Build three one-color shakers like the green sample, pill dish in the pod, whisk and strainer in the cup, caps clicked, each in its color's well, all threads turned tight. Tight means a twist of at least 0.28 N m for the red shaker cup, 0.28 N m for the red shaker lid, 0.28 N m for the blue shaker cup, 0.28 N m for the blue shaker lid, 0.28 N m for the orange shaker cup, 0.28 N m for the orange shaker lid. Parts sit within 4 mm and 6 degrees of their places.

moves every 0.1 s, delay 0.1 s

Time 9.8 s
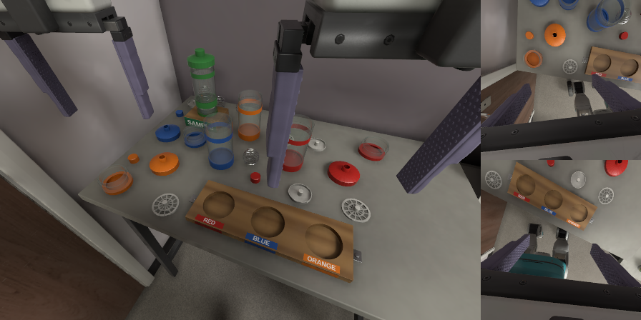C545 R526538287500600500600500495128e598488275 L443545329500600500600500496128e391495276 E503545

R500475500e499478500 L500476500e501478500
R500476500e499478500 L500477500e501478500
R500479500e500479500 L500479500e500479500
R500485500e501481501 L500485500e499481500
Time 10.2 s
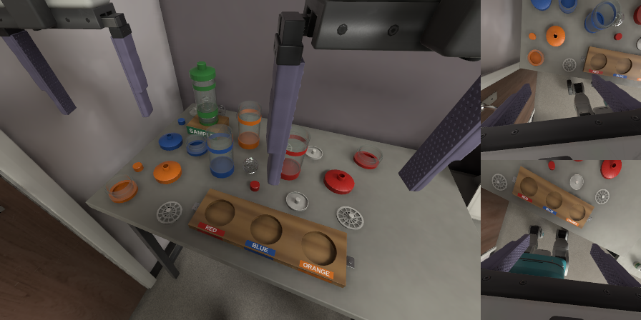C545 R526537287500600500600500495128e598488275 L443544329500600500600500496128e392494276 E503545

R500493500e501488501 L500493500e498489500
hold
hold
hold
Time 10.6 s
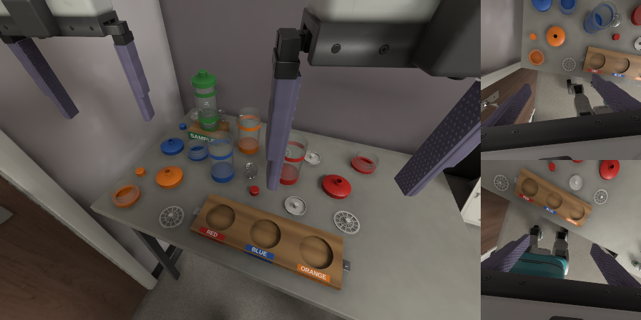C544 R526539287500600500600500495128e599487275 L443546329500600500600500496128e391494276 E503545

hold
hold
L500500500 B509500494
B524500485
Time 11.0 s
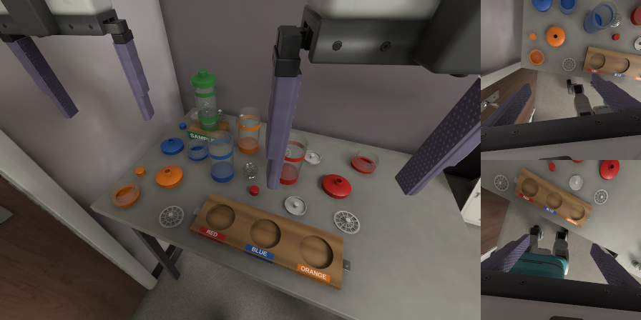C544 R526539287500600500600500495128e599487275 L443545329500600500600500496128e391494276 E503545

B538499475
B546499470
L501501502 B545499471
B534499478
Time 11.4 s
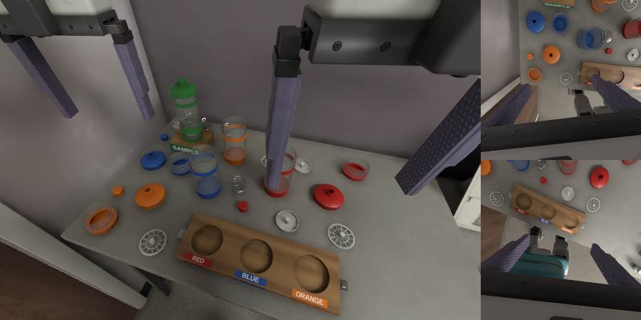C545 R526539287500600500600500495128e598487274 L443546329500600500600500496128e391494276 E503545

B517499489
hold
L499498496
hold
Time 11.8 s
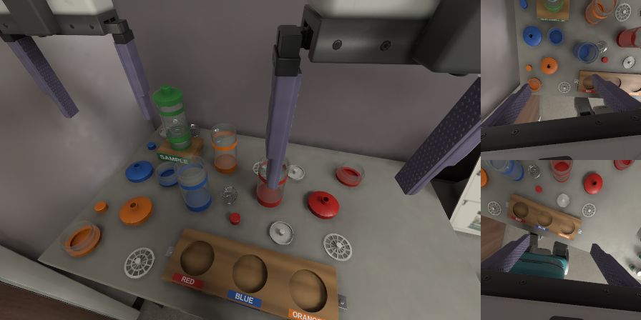C545 R526539287500600500600500495128e599487275 L443546329500600500600500496128e391494277 E503545

hold
hold
hold
hold
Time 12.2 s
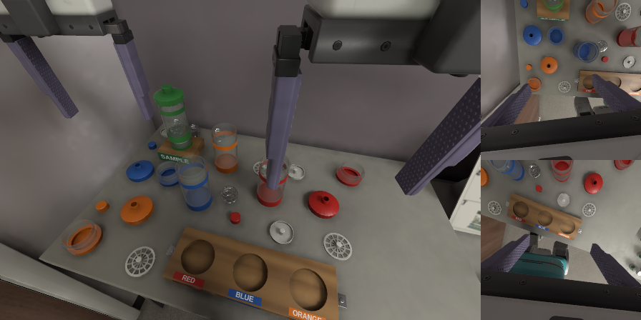C545 R526539287500600500600500495128e599487275 L443546329500600500600500496128e391494276 E503545

hold
R505497506500500500470 L500499504500499500500
R512497514500499500500 L500501509500498500470
R523508527500498500500 L501517517500496500500
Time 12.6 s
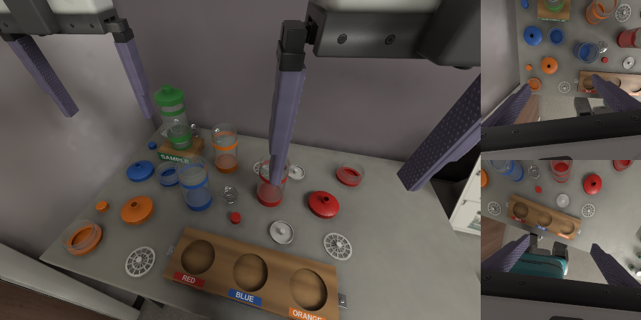C544 R527538289500600500600500496128e599487275 L443545330500600500600500497128e392494277 E503545

R532521538500497500500 L501536524500494500500
R536530543500496500500 L501550528500491500500
R537534544500496500500e520527500 L501556529500489500500e508517518
R536536543501496499500 L500559529500489500500e510518518
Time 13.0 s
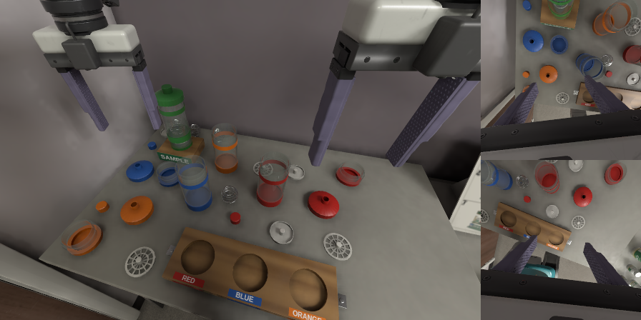C545 R541548305499600499600501501098e607497276 L443562340500600499600500508098e394499283 E503545

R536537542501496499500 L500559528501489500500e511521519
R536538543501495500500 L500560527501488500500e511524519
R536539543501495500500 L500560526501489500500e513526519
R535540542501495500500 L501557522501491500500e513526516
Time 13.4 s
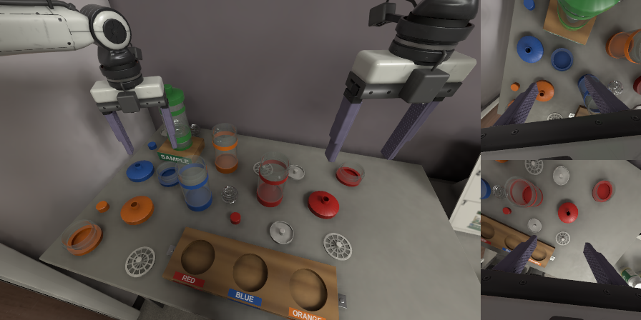C545 R557564323499600499600501508098e613508276 L443588352500600499597501525098e399508291 E503545

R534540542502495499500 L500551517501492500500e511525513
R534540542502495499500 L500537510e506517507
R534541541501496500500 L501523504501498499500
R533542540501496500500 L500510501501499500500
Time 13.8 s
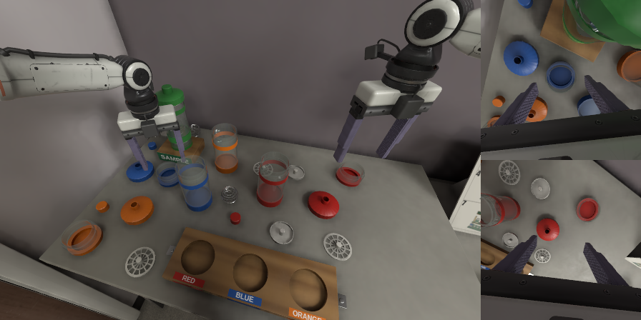C545 R572582341500600499599500515098e614517279 L443608358500600499594500533098e404518298 E503545

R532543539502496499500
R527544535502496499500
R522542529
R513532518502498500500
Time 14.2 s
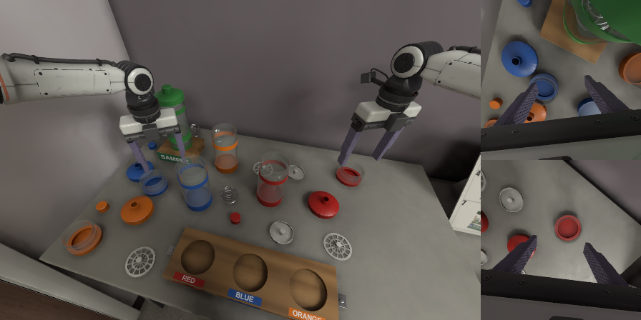C544 R585601356500600498598500520098e609527285 L443609358500600500594500534098e404519298 E503545

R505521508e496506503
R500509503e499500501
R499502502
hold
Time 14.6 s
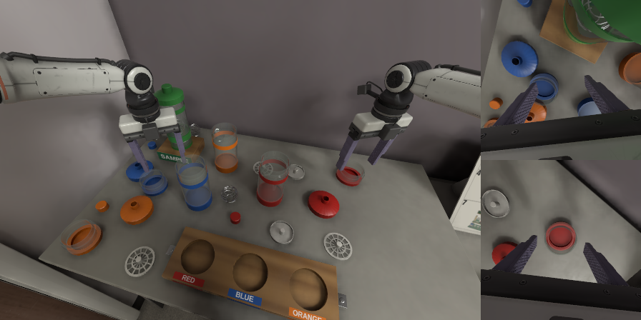C544 R587608360500600500598500522098e606531288 L443608358500600500594500534098e404519298 E503545

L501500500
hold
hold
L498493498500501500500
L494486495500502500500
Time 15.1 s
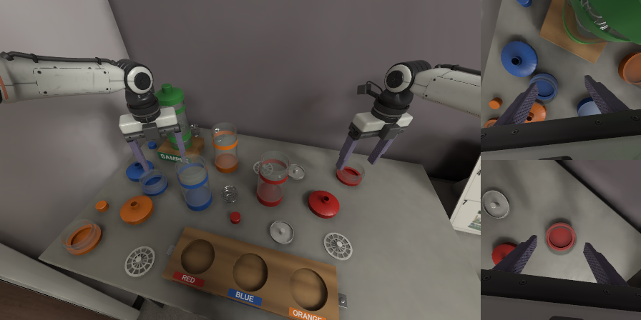C544 R587608360500600500598500522098e606531288 L443608358500600499594500534098e404519298 E503545

L484481486500504500500
L477485477500506500500
L479501480500507500500
L487519488500506500500e488505493
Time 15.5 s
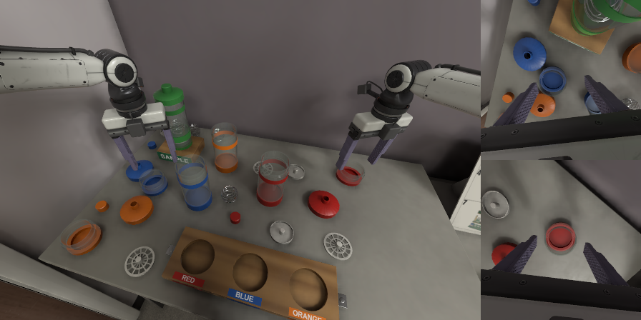C545 R587608360500600500598500522098e606531288 L437602353500600500596500528098e396516292 E503545

L495534495499504500500e498512502
L498539498499502500500e503515506
L499532499500501500500
L500519500500501500465
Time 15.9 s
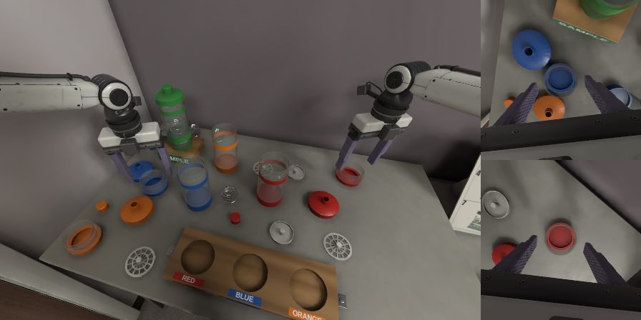C545 R587609360500600500598500522098e606531288 L433615349500600499598500522098e394521291 E503545

L501508500500500500500
L501503501
hold
L500500500
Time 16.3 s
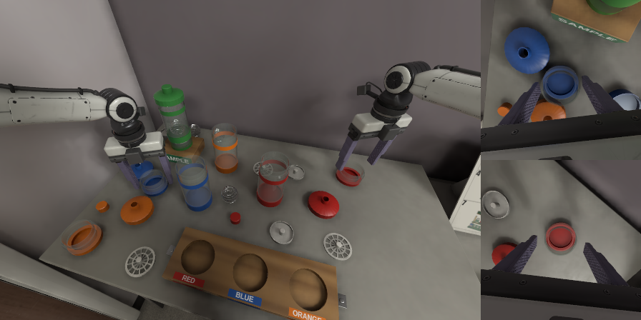C544 R587609360500600500598500522098e606531288 L433620349500600500598500522077e394523292 E503545

hold
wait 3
L500491500
L500481500
L500467500
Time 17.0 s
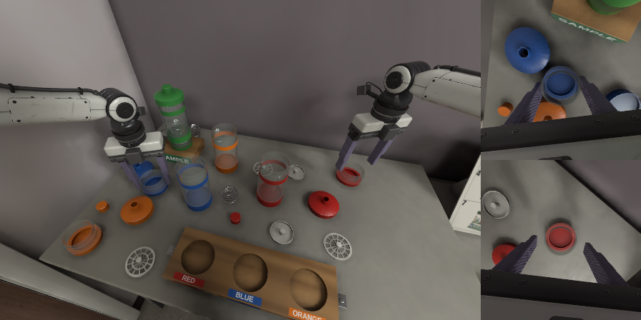C545 R587609360500600500598500522098e606531288 L433618349500600500598500522075e394521292 E503545

L500458496e494480491
L503460482e488480485
L507471464e483483480
L509483450e479488476
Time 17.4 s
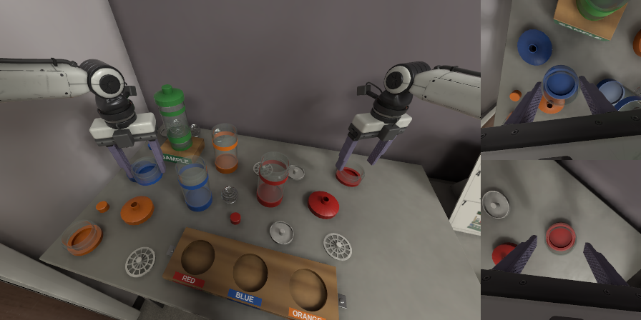C545 R587609360500600500598500522098e606531288 L434603346500600500598500522075e391515288 E503545

L511491442e479494476
L512498439e481496477
L514501439
L520502441
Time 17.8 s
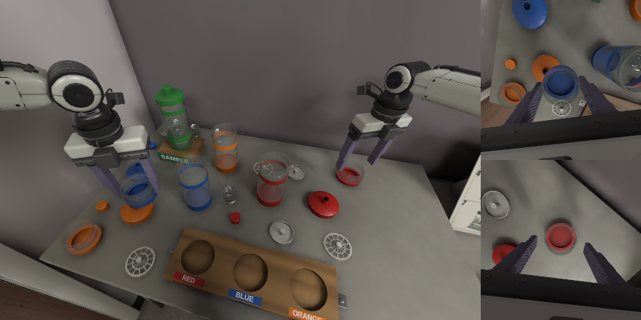C544 R587609360500600500598500522098e606531288 L439598323500600501598500521075e382511277 E503545

L527502444
R500500500 L537503451e515491515
L546503459e530483528
L553503469
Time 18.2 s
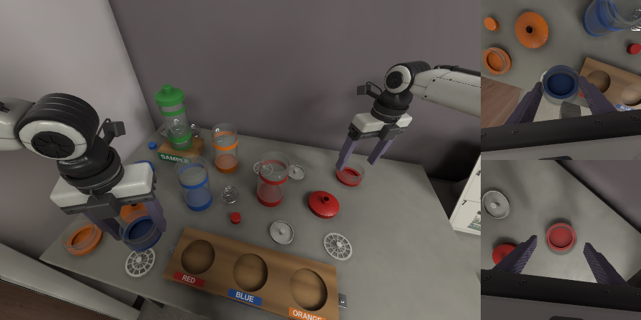C544 R587609360500600500598500522098e606531288 L451599299499600501598500522075e382510277 E503545

L558503479
L562503488
L564504493e567495532
L565507495e568499525
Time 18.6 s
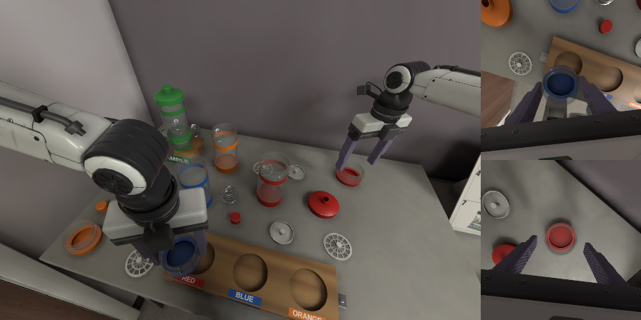C545 R587609360500600500598500522098e606531288 L474600289499600500598501521075e406504294 E503545

L563511496e564506519
L553518497
L540524498
L523524499
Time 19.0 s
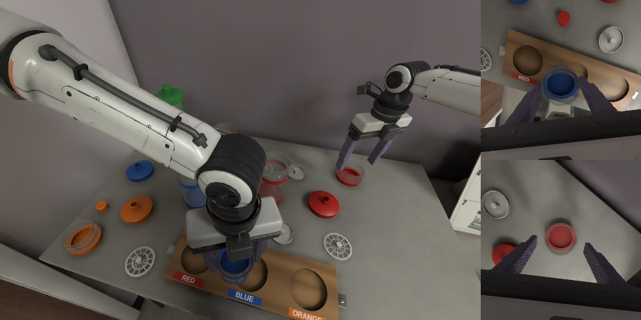C544 R587609360500600500598500522098e606531288 L499604288498600499598502521075e434505303 E503545

L509519500
L502510500
hold
hold
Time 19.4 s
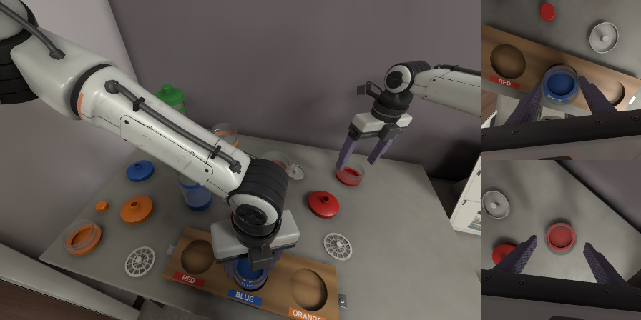C545 R587609360500600500598500522098e606531288 L505612288500600500598500522075e441511305 E503545

hold
R500506500 L500501500
R500512499 L500503500
R500519499 L500505500
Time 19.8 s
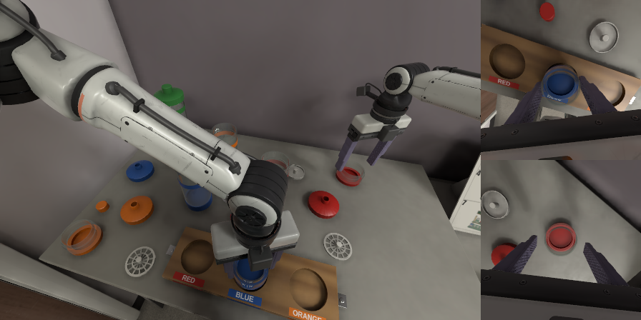C544 R587611360500600500598500522098e606532288 L505613288500600500598500522075e441511305 E503545

R500523500 L501506500
R500520500 L500507500
R500512500500500500465 L500508500
R500505500 L500509500
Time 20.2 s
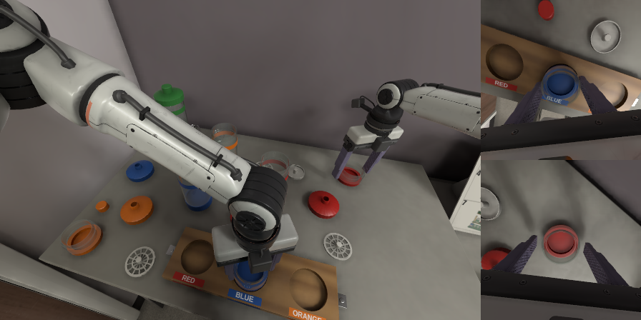C545 R587619360500600500598500522098e605536288 L505616288500600500598500521075e442513305 E503545

R500502500 L500509500
R500501500 L500505500
hold
L500501500
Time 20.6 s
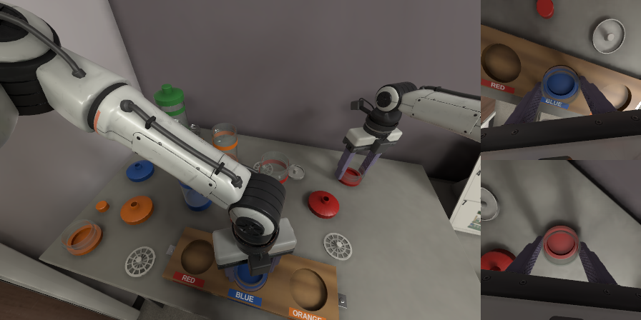C544 R587620360500600500598500522074e605536288 L506618288500600500598500522075e442514306 E503545

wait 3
L500500500500500500519
hold
L500499500
hold
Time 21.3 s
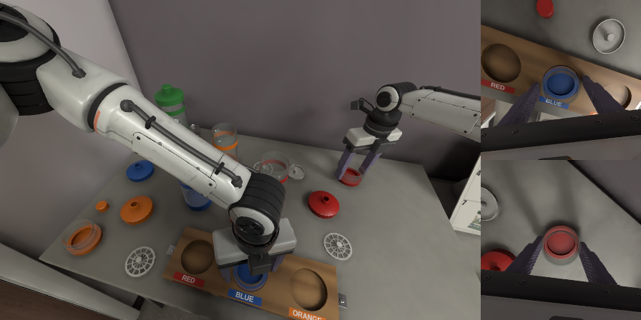C544 R587620360500600500598500522074e605536288 L506618288500600500598500522094e442514306 E503545

L500497500
R500498500 L500495500
R500490500 L500488500e498490498
R499480499 L500479501e496484496
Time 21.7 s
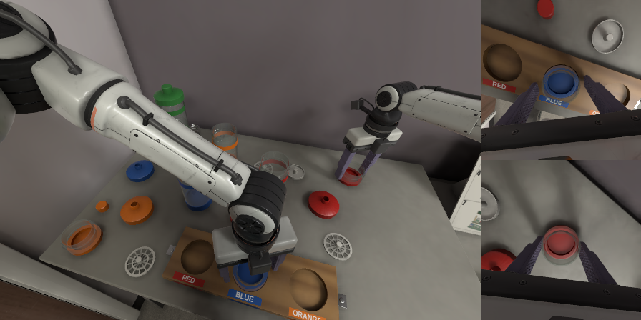C545 R587619359500600500598500522074e605536288 L505617288500600499598500521094e442514306 E503545

R492470493 L500463501501500500500
R483466483 L497450504502501500482
R470471471 L489447516503502501500
R459482459 L480451529505502501500
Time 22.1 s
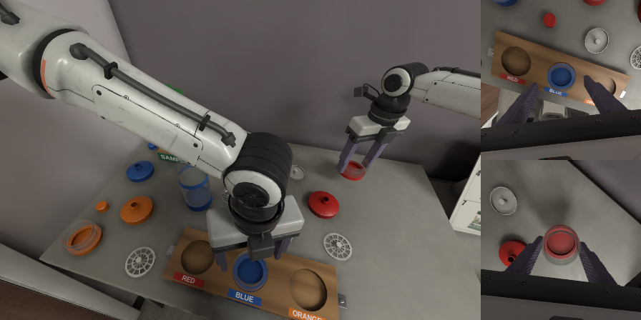C544 R580606353500600501598500522074e611529284 L503596291500600503598500520088e434502302 E503545

R454491454e511489489 L474458540507502502500
R452495453 L470465546507502502500
R451498454 L468469550508502502500e467490486
R449499456 L466472552509503502500e469492486
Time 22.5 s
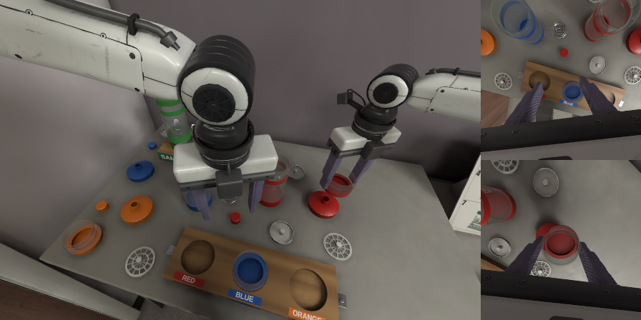C544 R560603333500600501598499522074e614525281 L491580310498599513599499517076e419496296 E503545

R446499458 L466475552509503502500e472496487
R444499461 L466477552509503502500e475499488
R442499465 L466478553510503502500e477501489
R441499469 L466478554511503502500e479502491
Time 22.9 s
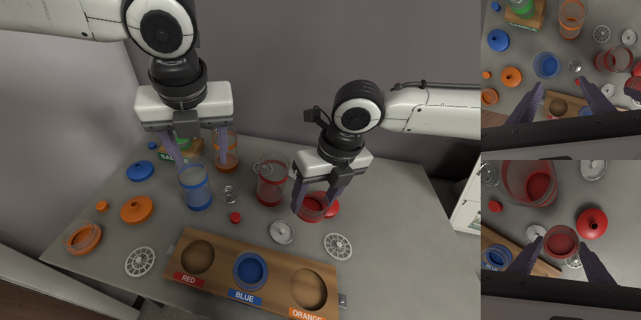C544 R539602317501600501598499522074e608524285 L478570330497597525599500512076e410495291 E503545

R439499473 L465479554511503501500e481504492
R437499476 L465480554511503501500e483505492
R436499479 L465481554511503501500e486506494
R436499482 L466481554511503501500e489506496
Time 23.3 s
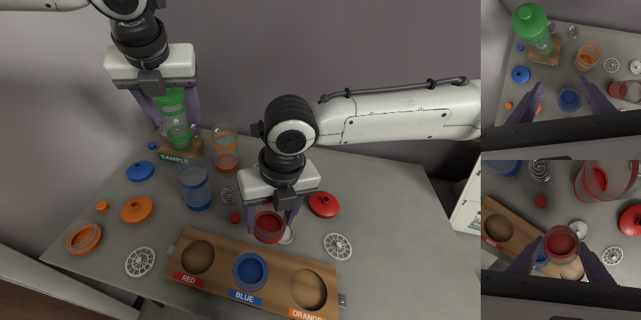C545 R512602306501600500598499522074e589523296 L462561353497592539600500507076e401497287 E503545

R436502484 L466482555511503501500e491507498
R437506484 L466483555510503501500e493508499
R444515486500500501500 L466485554510503500500e496509502
R455522489 L466486555510503500500e498511504
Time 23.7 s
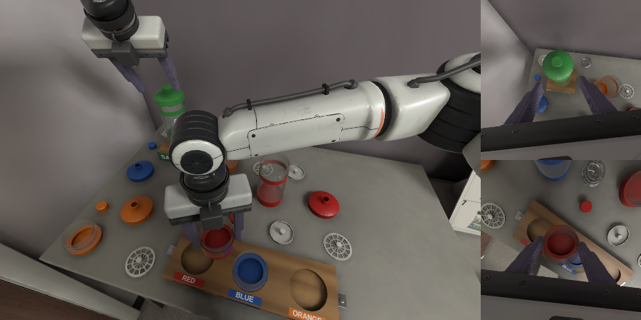C544 R482605297501600500598499521074e556525302 L445553380499585553600500502076e397501287 E503545

R474522495 L466487555510503500500e502511507
R492519499 L467489555510503500500e506512510
R500511501 L467494556509502500500e512515514
L468501555509502500500e516518518
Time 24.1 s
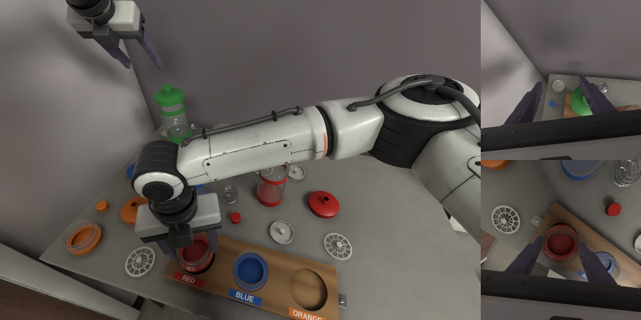C544 R475612296500600500598500521074e548529302 L431548401501578563600500498076e398505290 E503545

L472514547508502500500e515522517
L479529536507501499500e510526513
L489546521505501500500e501527507
L498559508e494526502
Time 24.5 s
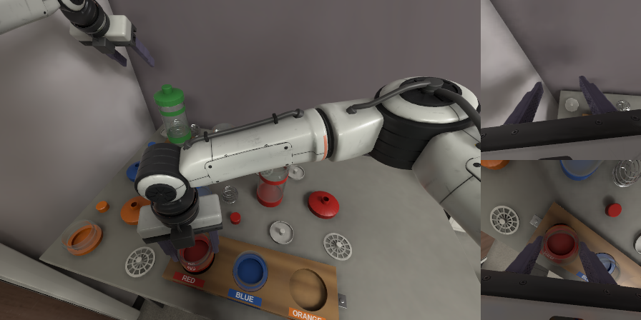C544 R475613296500600500598500522074e549530302 L419557418503572570600500496076e405514297 E503545

L502564501e493525501
L502565500
L502565500
L501565500
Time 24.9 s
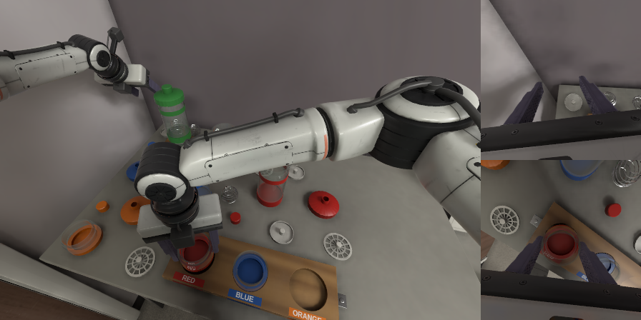C544 R475613296500600500598500522074e549530302 L419589419503571570600500495076e403529299 E503545

L501559500
L501551500e511526503
L500536500e510518503
L500522500
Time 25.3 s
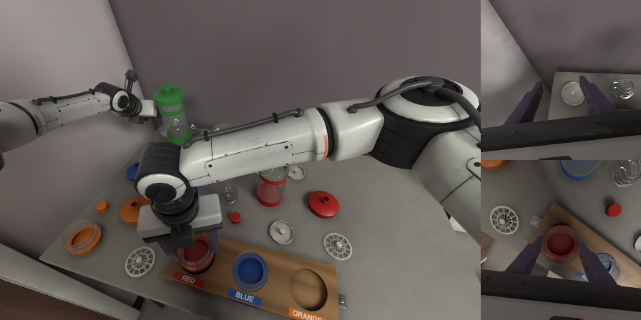C545 R475613296500600500598500522074e549530302 L420609419503571571600500495076e406539300 E503545

L500510500
hold
hold
hold
R500501500 L500506499
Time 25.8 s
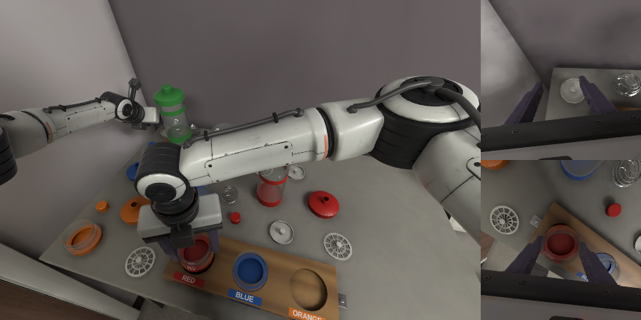C544 R475612296500600500598500522074e549530302 L420613419503571571600500495076e408543300 E503545

R500503500 L500512499
R500505500 L500514500
R500506500 L500511500500500500460
R499507499 L500507500500500500460
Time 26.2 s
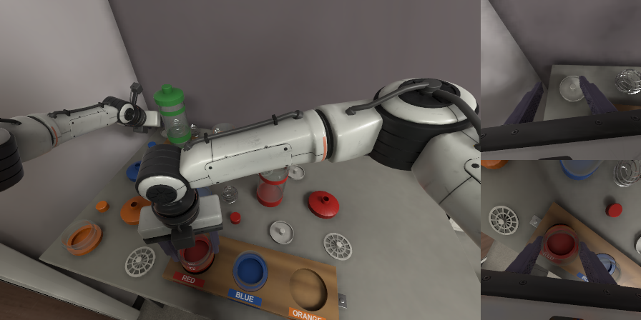C545 R475614296500600500598500522074e549530302 L419617419503571571600500495076e410545301 E503545

R499509499 L500502500500500500460
R500509500
R501508501 L500501500500500500460
R501505500 L500500500500500500460
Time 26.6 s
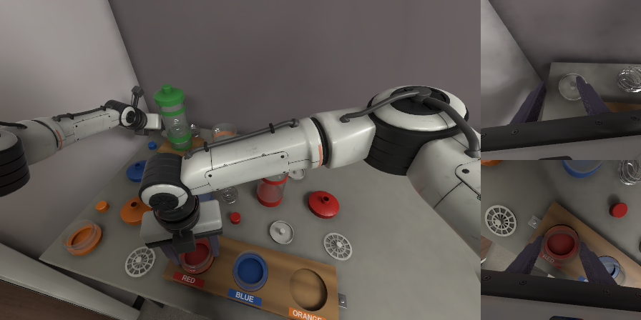C544 R475618296500600500598500522074e548533302 L420619419503571571600500495042e410547301 E503545

R500502500 L500500500500500500465
hold
hold
hold
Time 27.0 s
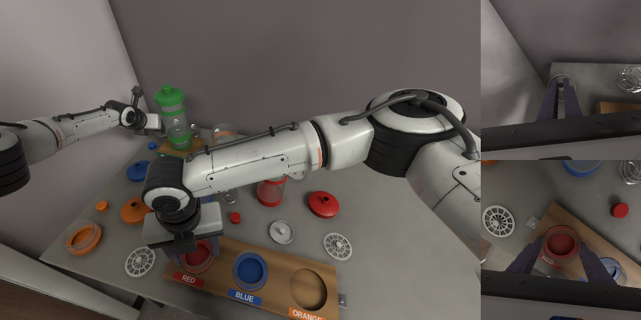C544 R475618296500600500598500522074e548533302 L419619419503571571600500495011e410547301 E503545

hold
R500501500500500500520 L500491500
R500500500 L500480500
L500462500
R500499500 L500448500e486468497
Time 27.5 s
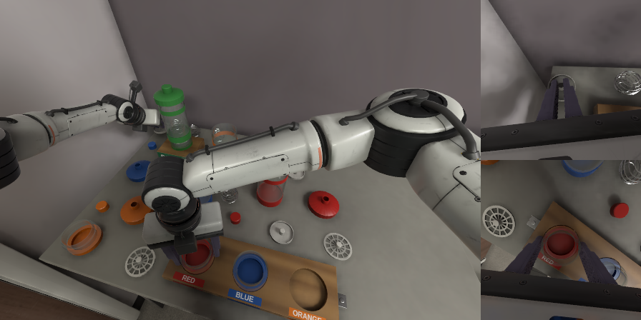C544 R475618296500600500598500522087e548533302 L420613419503571571600500495011e408544300 E503545

R500497500 L500439500e487465496
R500494500 L500438499e491467496
R500488500 L500437500e495470496
R500478500 L500437500e498472495
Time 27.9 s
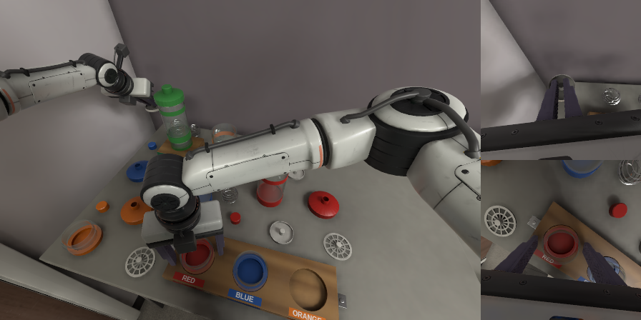C544 R475617296500600500598500522094e548533302 L419587419503571571600500495011e403530299 E503545

R501461501 L500436500e502474497
R504447503500500500460 L500437499e505475498
R515445514500500500460 L503440497500503500500e506477499
R527452527499500499460 L506445491500507500500
